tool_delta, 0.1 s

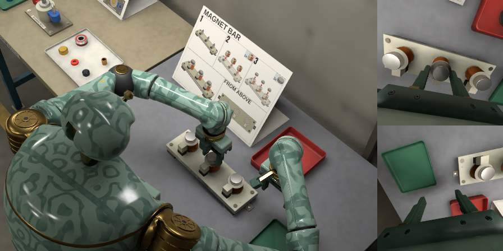R 244 1309 770, 0 100 0, -68 0 73, 72. L 68 1359 936, -1 100 0, 69 1 -73, 48. Base. Camera 1448, 0 79 62, 100 0 0

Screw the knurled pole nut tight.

R500500500 L500501499500500501472 B500500500
